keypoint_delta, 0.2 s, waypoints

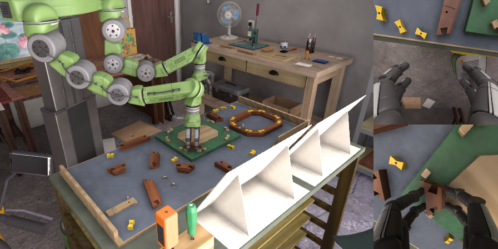R 15 704 1166, 0 100 -9, 10 9 99, 38, tips 18 -28 146, 18 26 146, -18 27 146, -18 -27 146. L 62 648 1606, 0 100 0, -69 0 -73, 106, tips 18 61 147, 18 -61 147, -18 -61 147, -18 61 147. Base. Camera 1633, -1 46 89, 100 2 0

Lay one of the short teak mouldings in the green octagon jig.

R500500500499500495500500504t500498500i500503500m500503500r500499500 L489500458485500545515500455t500496500i500511500m500511500r500489500 B500500500
